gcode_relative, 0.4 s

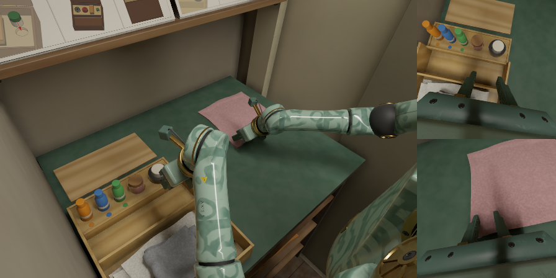R 597 -174 818, 63 -2 -78, -2 -100 1, 31. L 498 181 946, 48 5 -88, -1 -100 -7, 45. Base. Camera 134 416 1495, 53 -50 -69, -66 -75 4

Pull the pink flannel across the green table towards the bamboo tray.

T1 G91 G1 X-47.2 Y52.3 Z-0.1 A0.2 B0.4 C0.3 S31.6
